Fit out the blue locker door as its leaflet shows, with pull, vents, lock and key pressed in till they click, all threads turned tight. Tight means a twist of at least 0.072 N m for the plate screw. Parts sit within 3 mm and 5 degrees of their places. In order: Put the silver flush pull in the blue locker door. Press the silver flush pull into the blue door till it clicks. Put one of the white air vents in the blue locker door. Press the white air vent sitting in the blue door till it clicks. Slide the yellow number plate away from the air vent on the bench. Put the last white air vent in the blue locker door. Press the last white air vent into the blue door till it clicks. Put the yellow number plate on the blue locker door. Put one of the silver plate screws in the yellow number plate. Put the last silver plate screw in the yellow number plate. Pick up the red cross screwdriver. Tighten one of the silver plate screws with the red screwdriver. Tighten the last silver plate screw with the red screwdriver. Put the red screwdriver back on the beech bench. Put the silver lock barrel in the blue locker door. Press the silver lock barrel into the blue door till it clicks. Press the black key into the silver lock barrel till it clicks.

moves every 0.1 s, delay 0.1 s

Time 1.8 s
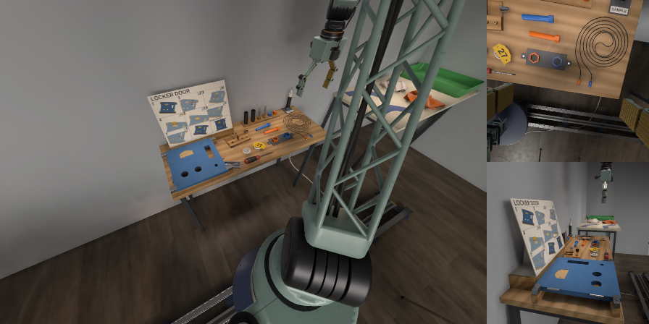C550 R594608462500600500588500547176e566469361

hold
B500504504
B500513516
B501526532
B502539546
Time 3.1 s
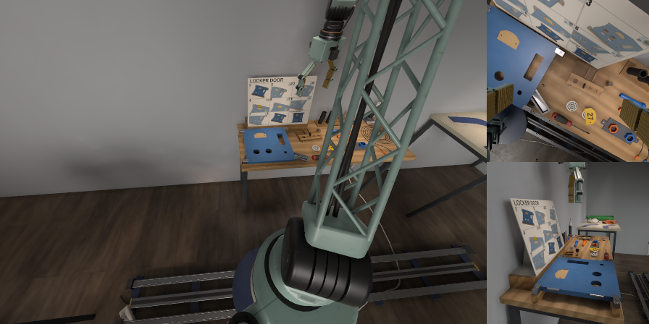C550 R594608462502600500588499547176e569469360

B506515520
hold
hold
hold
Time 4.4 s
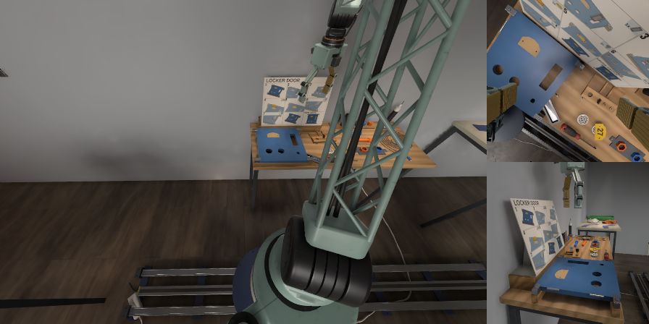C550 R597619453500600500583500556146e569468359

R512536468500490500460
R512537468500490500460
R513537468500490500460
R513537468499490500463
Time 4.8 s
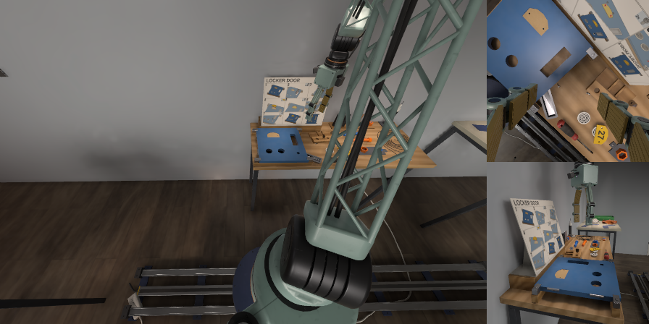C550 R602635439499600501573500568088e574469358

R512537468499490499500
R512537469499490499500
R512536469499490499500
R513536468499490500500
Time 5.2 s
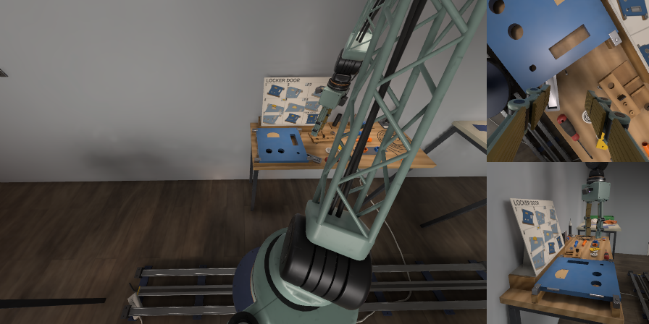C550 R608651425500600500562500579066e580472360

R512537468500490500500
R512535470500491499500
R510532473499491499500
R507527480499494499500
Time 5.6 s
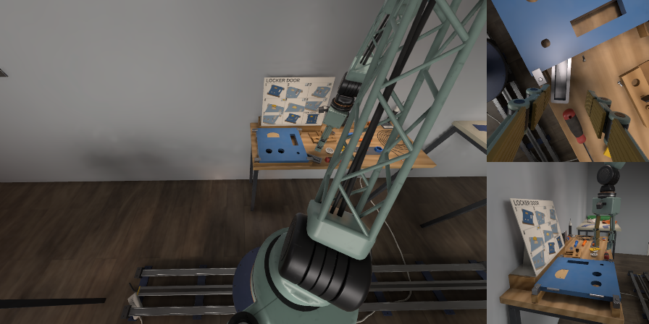C550 R612665414500600501551500586066e589478363

R505521488500496500500
R502512495
R501504499499500499500
hold
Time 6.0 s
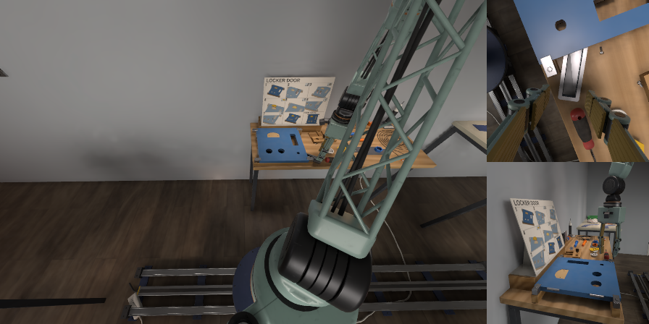C550 R614673409499600501546500589066e592481366

hold
R500510501
R500519502
R501522502
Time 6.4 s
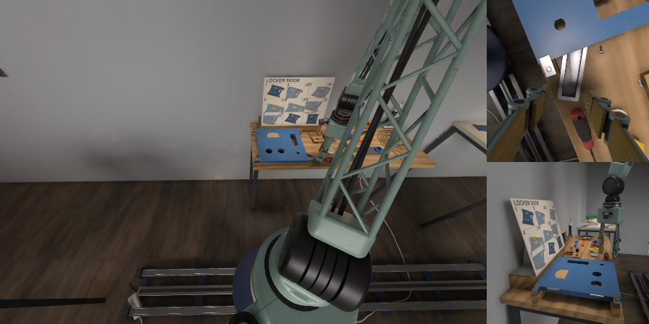C550 R614676409500600500547500589066e593484369

R501518500
R500514500
R500512501
hold
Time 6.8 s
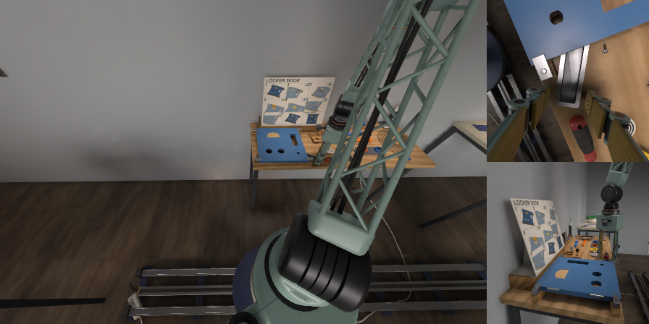C550 R614684410500600500547500588066e595489373

R500501500
hold
R500500500500500500460
R500500500500500500460
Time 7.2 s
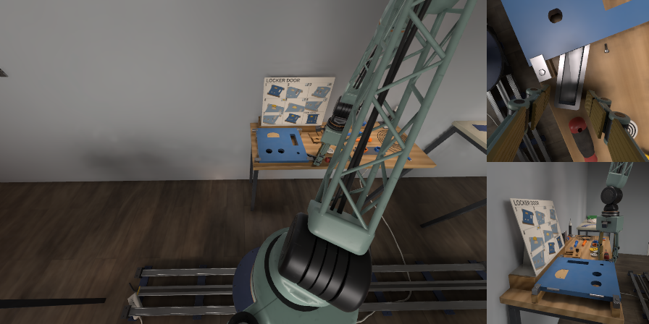C550 R614684410500600500547500588066e595489373

R500500500500500500460
R500500500500500500460
R500500500500500500490
R500500500500500500490
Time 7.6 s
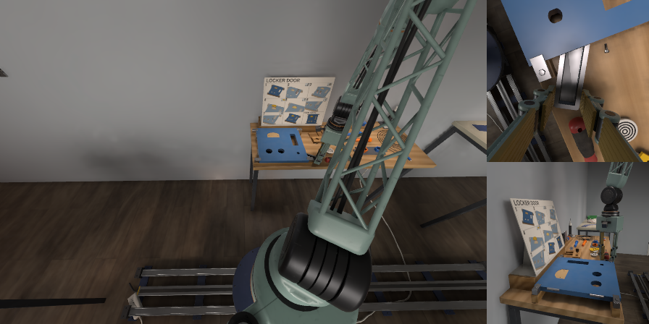C550 R614684410500600500547500589044e595489373

R500500500500500500490
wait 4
R501500501500504500500
R502500502500509500500
R503500502500513500500
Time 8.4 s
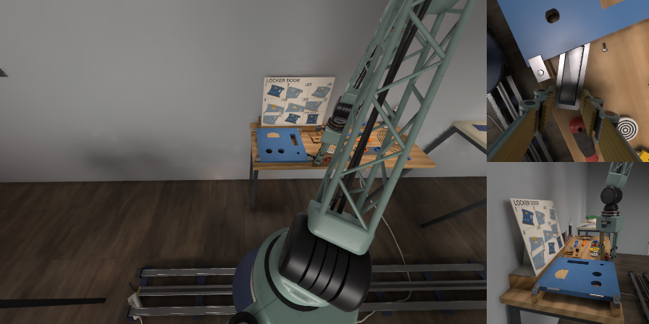C550 R615684410500600500552500585044e595489373

R503500502500515500500
R504500503500515500500
R504500504500515500500
R503500503500515500500
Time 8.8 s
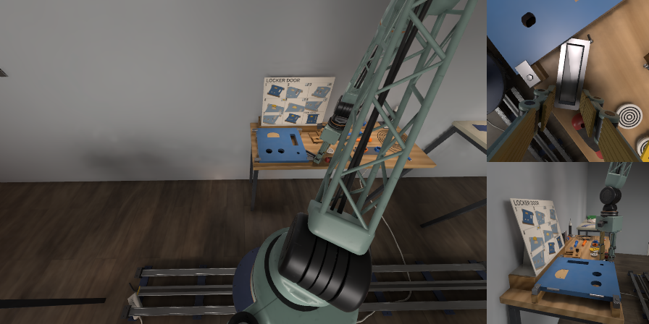C550 R616684412500600499572501569044e596490373

R503498503501513500500
R501489503501508500500
R497477503500504500500
R489468507500506500500
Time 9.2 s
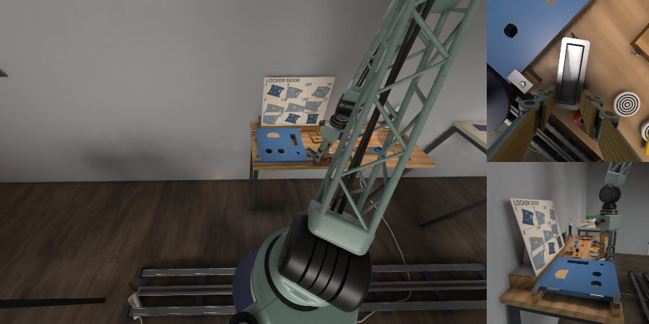C550 R616677413500600500580500560044e595487370

R482465513500510500500
R471472520499515500500
R463482526499520500500
R459492530500522501500
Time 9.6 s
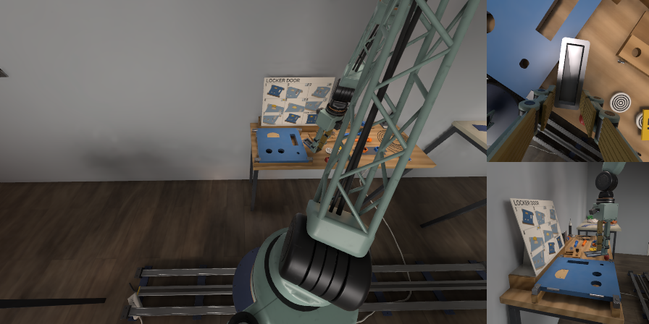C550 R605667421501600500591499541044e582479368

R458497530500522501500
R459500529501522502500
R462501527501521502500
R473506519502515502500
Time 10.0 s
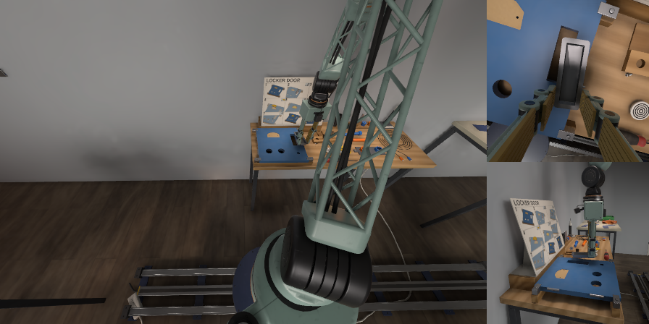C550 R588666433501600499600499509044e570481375

R484512512502509501500
R494510505
R498504501
R500500499500500501500
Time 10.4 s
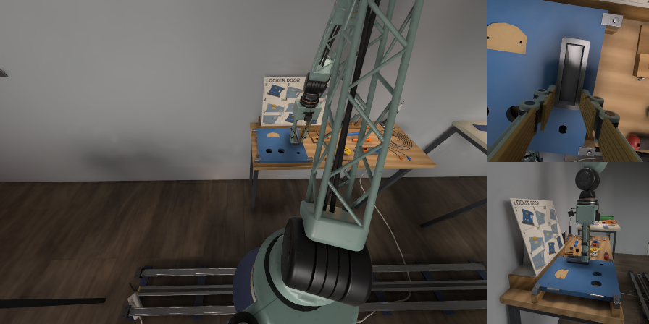C550 R583670437500600500600500501044e568484378

hold
hold
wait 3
R501499500
hold
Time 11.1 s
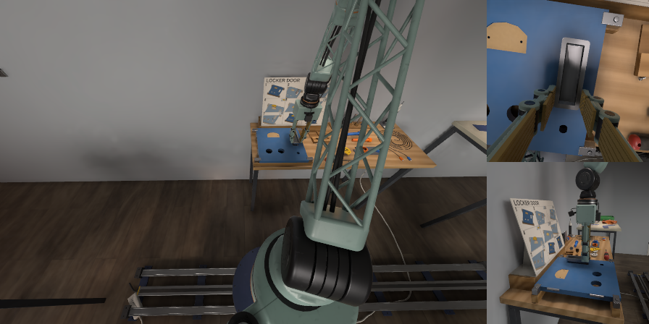C550 R583670436500600500600500501044e568484378

hold
hold
R500504501
R500508502
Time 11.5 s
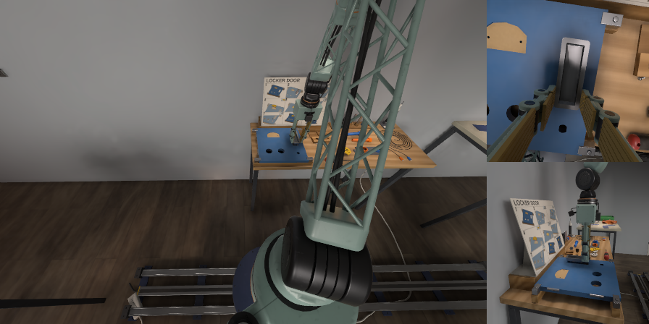C550 R583671437500600500600500501044e569484378

R500509501
R500507500
R500506500
R500506500
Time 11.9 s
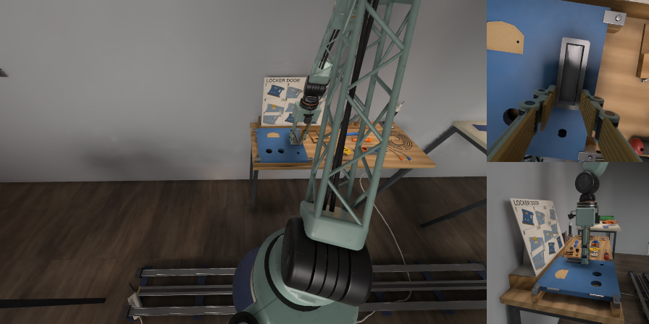C550 R583674437500600500600500501044e569487380

R500504500
hold
hold
R500500500500499500510
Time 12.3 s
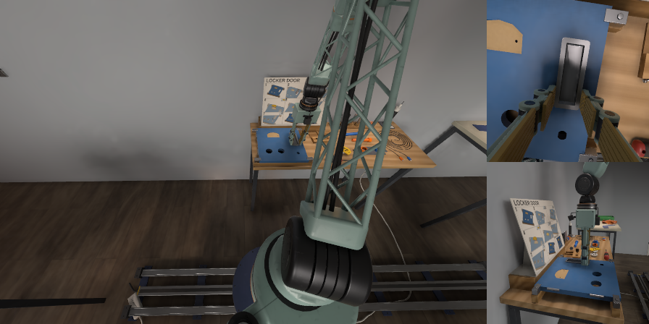C550 R583675437500600500600500501044e569487381

hold
hold
hold
hold
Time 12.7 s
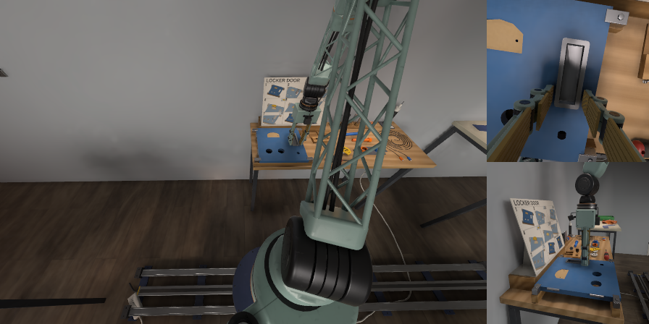C550 R583675437500600500600500502054e569487381

hold
R500497500
R500490500
R500489505
R500495514
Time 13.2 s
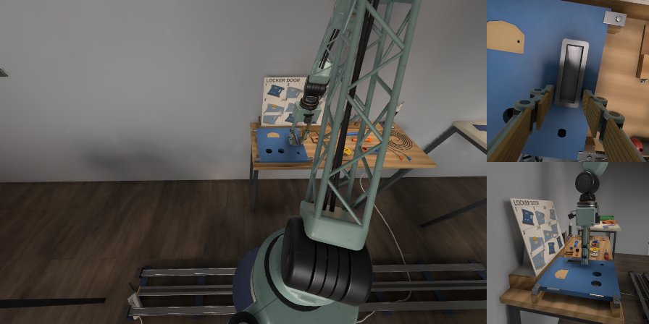C550 R583671438500600500600500502054e569485380

R500502521
R500503522
R500501517501500500500
R500500509
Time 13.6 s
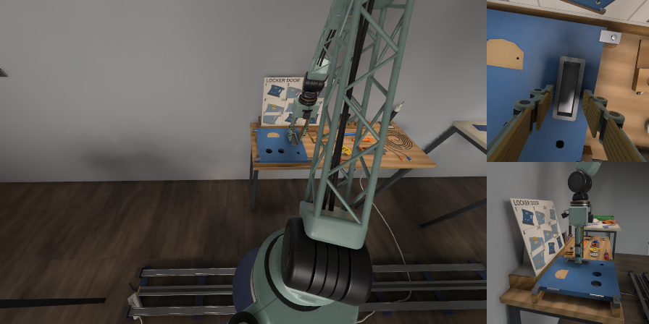C551 R583672446500600499600500502054e568489383

hold
hold
R500500499501500500475
hold
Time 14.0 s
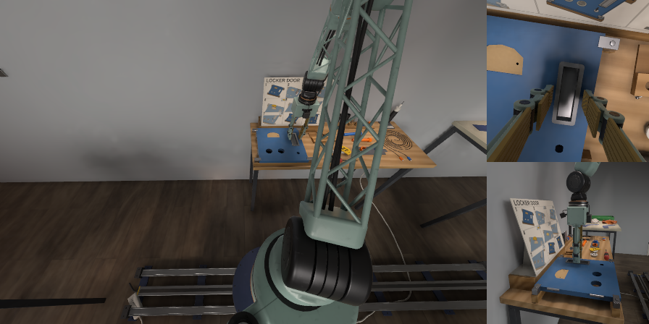C550 R583672447500600500600500502054e568489383

hold
hold
hold
hold
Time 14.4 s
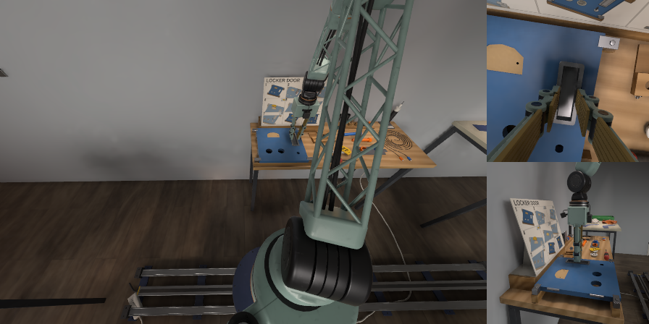C550 R583672446500600501600500502029e568489383

R500502500
R500505500
R500508500
R500508500
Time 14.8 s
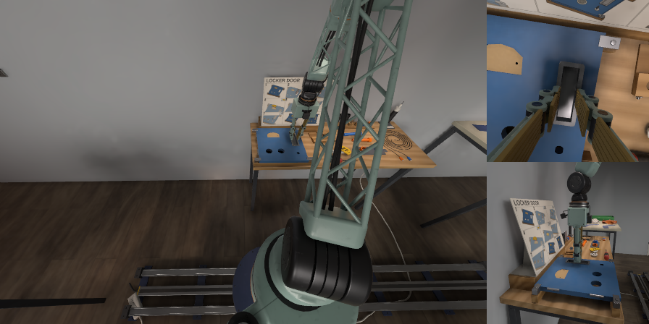C550 R583674447500600500600500502029e569490384

R500508500
R500512500
R500513500
hold
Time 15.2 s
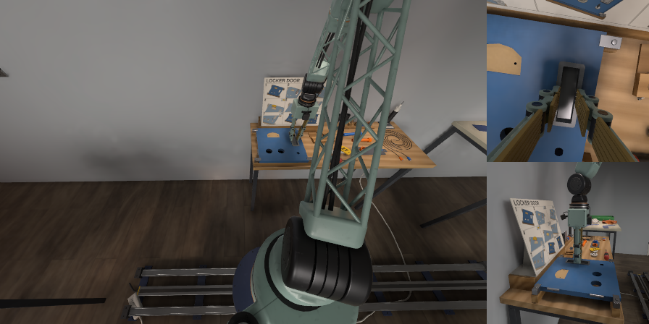C550 R584674447500600500600500502030e569491385

hold
hold
R500504500500500500510
R501496500500501500540
R506490498
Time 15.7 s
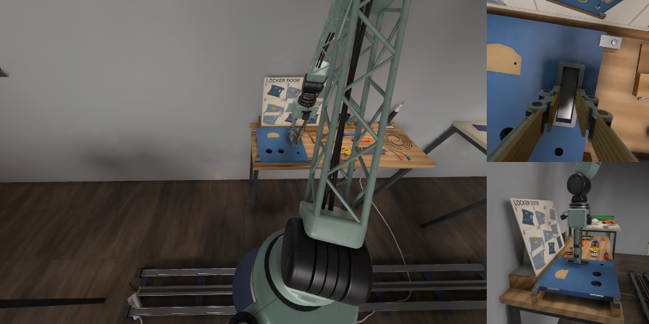C551 R583674446500600500600500502031e569490383

R514487496500502500500
R527491492500503500500
R538496489500505500500
R545499486500506500500
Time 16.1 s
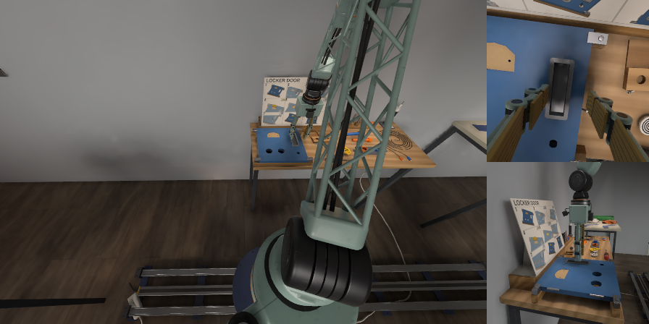C550 R594670443500600500600500497070e575488380

R547499486500506500500
R548499486500505500500
R548499486499506499500
R547500486499506499500
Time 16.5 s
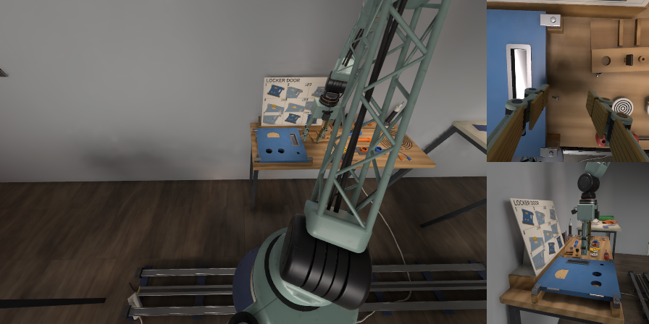C550 R612669438499600501599502489070e589488375

R546499487500506498500
R545499487500506498500
R540500488499505499500
R530505491499504499500
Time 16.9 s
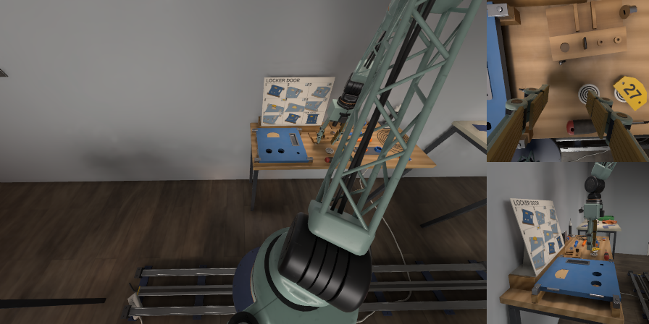C550 R634669431498600500598502479070e601489370

R519509495
R508507497500501498500
hold
hold
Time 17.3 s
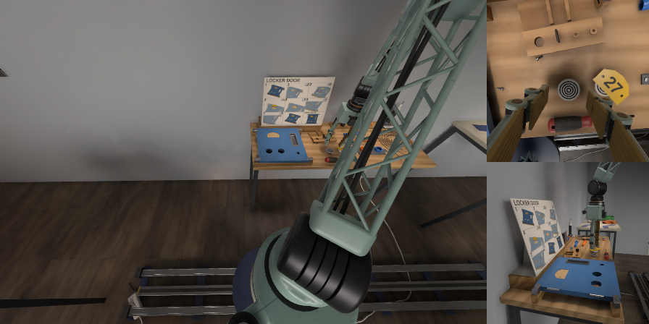C550 R639672430499600500597501477070e604491370

hold
R500512500
R501522499
R501526500
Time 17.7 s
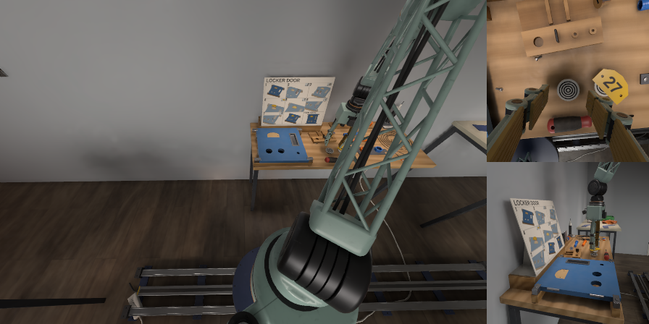C551 R639676429500600500597500477070e605494372

R500521499
R500516500
R500513500
hold
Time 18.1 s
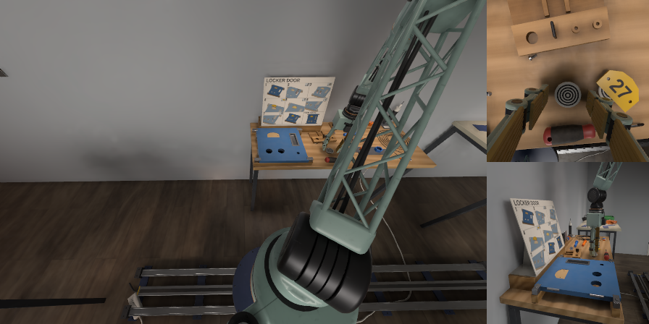C550 R640683429500600500597500477070e607499376

hold
R500499500
R500500500500500500460
R500501500500500500460
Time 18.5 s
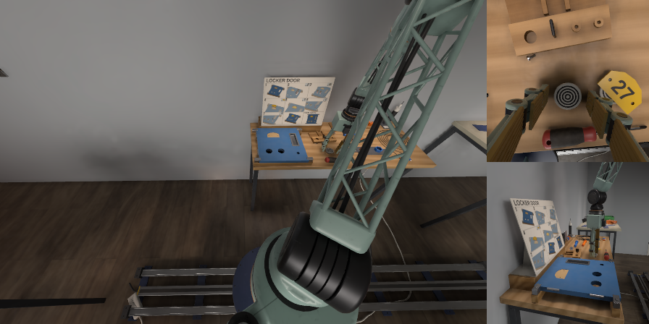C550 R639684429500600500597500477069e607500376

R500500500500500500460
R500500500500500500460
R500500500500500500490
R500500500500500500490
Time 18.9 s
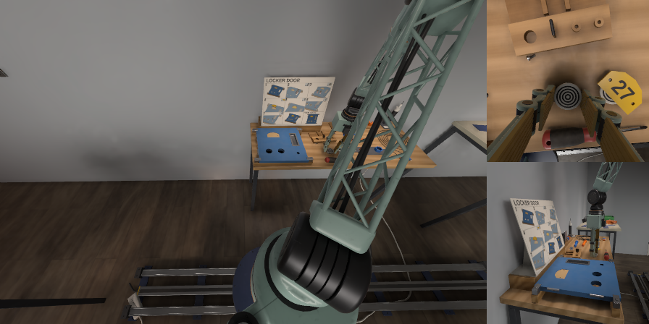C550 R639684429500600500597500477048e607500376

R500500500500500500490
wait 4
R499489500
R496476500500499500500
R486466499500498500500
